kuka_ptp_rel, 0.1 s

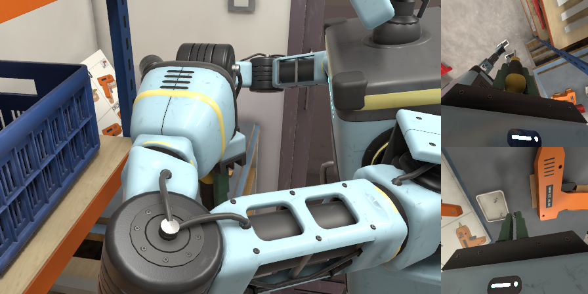R joints 69 43 -52 79 -115 99 117, 530 -353 960, 0 0 -100, -100 2 0, 8. L joints 108 40 -75 131 -70 101 139, 288 146 1153, -4 1 -100, 72 -70 -3, 29. Torso joints 508. Base. Camera 185 719 1571, 14 -86 -49, -99 -16 0

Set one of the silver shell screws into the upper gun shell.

R: PTP_REL {A1 -2.91, A2 3.34, A3 0.90, A4 7.54, A5 1.31, A6 0.21, A7 4.04}
R: GRIP(5.6)
L: PTP_REL {A1 -0.02, A2 0.04, A3 0.00, A4 -0.02, A5 -0.02, A6 0.00, A7 -0.07}
L: GRIP(0.1)
